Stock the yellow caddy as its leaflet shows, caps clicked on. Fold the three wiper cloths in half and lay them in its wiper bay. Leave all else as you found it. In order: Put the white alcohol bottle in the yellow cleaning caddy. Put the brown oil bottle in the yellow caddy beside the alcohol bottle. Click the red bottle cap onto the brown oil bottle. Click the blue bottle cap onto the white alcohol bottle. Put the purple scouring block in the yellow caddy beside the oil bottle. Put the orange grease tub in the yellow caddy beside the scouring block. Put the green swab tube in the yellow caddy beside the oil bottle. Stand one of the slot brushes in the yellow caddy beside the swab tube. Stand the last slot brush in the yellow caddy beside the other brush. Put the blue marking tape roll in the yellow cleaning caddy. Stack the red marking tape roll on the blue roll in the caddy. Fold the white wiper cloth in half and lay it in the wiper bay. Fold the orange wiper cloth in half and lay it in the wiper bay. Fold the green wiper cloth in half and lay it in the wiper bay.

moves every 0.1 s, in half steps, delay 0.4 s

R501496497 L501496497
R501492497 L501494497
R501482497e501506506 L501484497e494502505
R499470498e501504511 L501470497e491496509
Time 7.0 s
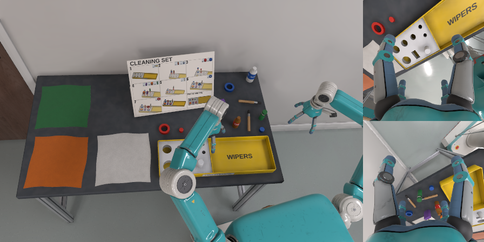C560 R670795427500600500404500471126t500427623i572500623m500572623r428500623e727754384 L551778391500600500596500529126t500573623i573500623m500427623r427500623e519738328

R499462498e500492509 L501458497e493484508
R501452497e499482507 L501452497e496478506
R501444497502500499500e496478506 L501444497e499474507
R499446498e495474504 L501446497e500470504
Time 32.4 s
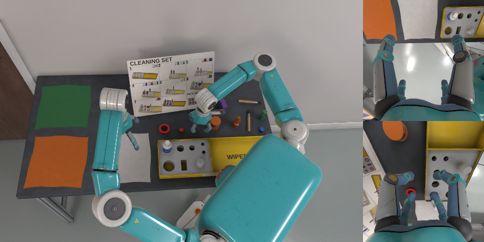C560 R549800416499600500436500424054t500466624i534500623m500534623r466500623e609741455 L470736367500600500566500575126t500573623i573500623m500427623r427500623e473709300

R579498535498500501500t500499500i501500500m500501500
R578496533
R578498533
R578500533
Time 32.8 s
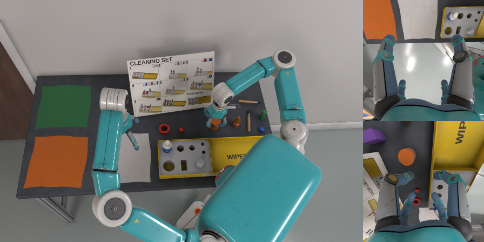C560 R566799424500600500436500423054t500466624i534500623m500534623r466500623e629738458 L470735367500600500566500575126t500573623i573500623m500427623r427500623e473709300

R576504532
R567522528
R552542519
R528546511
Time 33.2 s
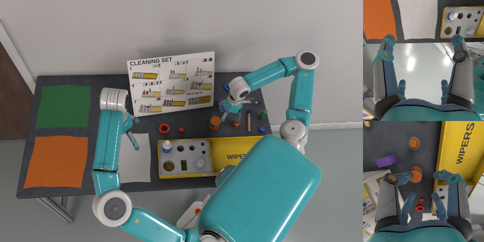C560 R583799432499600500436500423056t500465624i535500623m500535623r466500623e651734454 L470735367500600500566500575126t500573623i573500623m500427623r427500623e473709300

R509540505
R500522500
R502506499
R502498499
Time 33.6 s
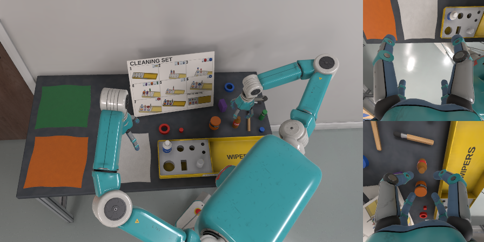C560 R598805438500600500436500423056t500465624i535500623m500535623r466500623e666730447 L470735367500600500566500575126t500573623i573500623m500427623r427500623e473709300

hold
hold
hold
R499508498t500501500i499500500m500499500r501500500
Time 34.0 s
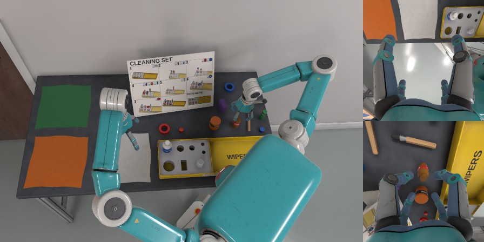C560 R599811438500600500436500423056t500465624i535500623m500535623r466500623e666732447 L470736367500600500566500575126t500573623i573500623m500427623r427500623e473709300

R499522498t500504500i496500500m500496500r503500500
R500536500t500506498i492500498m500493498r507500498
R500544500t500504500i496500500m500497500r503500500
R500548500t500504499i495500499m500495499r505500499
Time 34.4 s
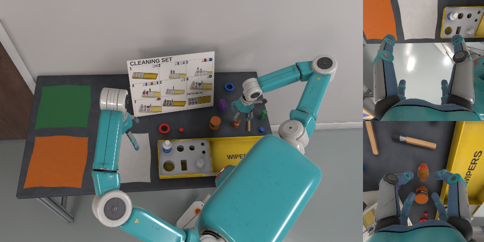C560 R599811438500600500436500423056t500465624i535500623m500535623r466500623e666732447 L470735367500600500566500575126t500573623i573500623m500427623r427500623e473709300

R502548499t500508498i489500497m500489497r511500497
R501538497t500502500i497500500m500497500r503500500
R502526499t500498501i503500501m500502501r498500501
R500512500m500505502r495500502e493504503
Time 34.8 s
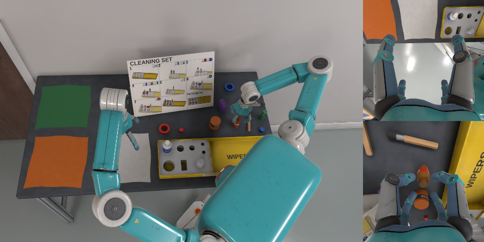C560 R599818438500600500436500423046t500470623i529500623m500530622r470500622e664736449 L470735367500600500566500575126t500573623i573500623m500427623r427500623e473709300

Re496498502
hold
R503498496
hold
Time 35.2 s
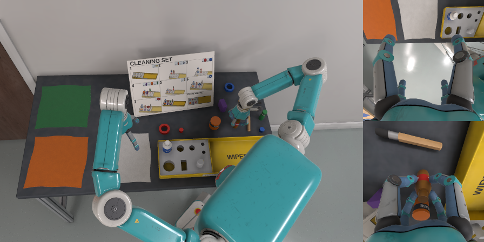C560 R599827438500600500436500423038t500474623i525500622m500525622r475500622e662741451 L470735367500600500566500575126t500573623i573500623m500427623r427500623e473709300

Rt500504500i496500500m500496500r504500500
Rt500505500m500495500r505500500
Rt500505500i496500500m500495500r505500500
Rt500505500i496500500m500495500r505500500
